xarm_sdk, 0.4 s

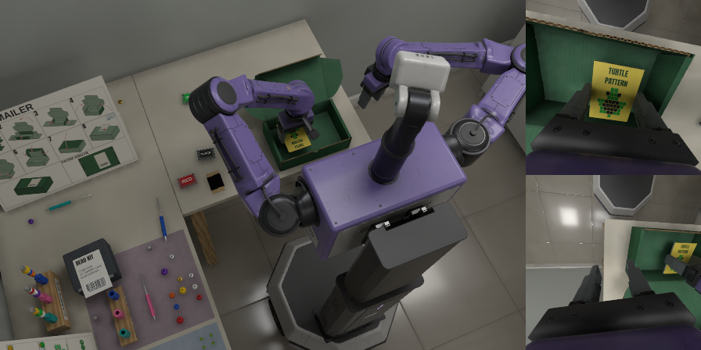R 369 -180 954, 0 14 -99, -25 96 14, 45. L 390 48 855, -1 0 -100, 1 100 0, 73. Base. Camera -304 433 2321, 37 -15 -91, -37 -93 0
right.set_servo_cartesian([368.6, -180.4, 953.9, 172.1, 1.8, -165.7])
right.set_gripper_position(410)
left.set_servo_cartesian([390.2, 47.8, 855.2, 179.9, -0.6, 179.6])
left.set_gripper_position(660)
base.move(0.0, 0.0, 0.0)

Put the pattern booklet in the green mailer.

right.set_servo_cartesian([368.5, -180.0, 954.1, 172.1, 1.8, -165.7])
left.set_servo_cartesian([389.9, 48.4, 818.4, 180.0, -0.1, 179.1])
left.set_gripper_position(572)
